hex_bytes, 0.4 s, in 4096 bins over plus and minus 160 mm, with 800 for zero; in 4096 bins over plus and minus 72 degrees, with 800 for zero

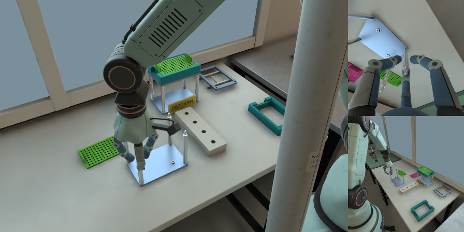R -95 534 489, -1 100 1, -71 0 -71, 23, tips 0 -20 147, 16 10 147, -17 10 146. Base. Camera 634, -1 64 77, 100 2 0

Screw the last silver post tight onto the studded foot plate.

8027FD8037F6806283D61800800800800800800800800800800800800
